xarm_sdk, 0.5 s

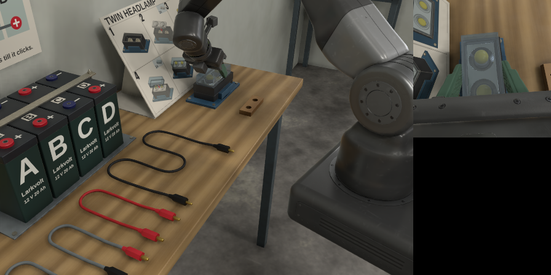R 632 -195 74, 16 -65 -75, -97 -24 0, 58. Base. Camera -95 657 585, 55 -62 -56, -75 -66 0
arm.set_servo_cartesian([632.3, -195.3, 74.4, -179.9, -41.7, -76.2])
arm.set_gripper_position(444)
base.move(0.0, 0.0, 0.0)

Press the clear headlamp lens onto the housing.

arm.set_servo_cartesian([633.1, -194.8, 74.7, -179.9, -41.6, -76.2])
arm.set_gripper_position(591)
base.move(0.0, -0.1, 0.0)
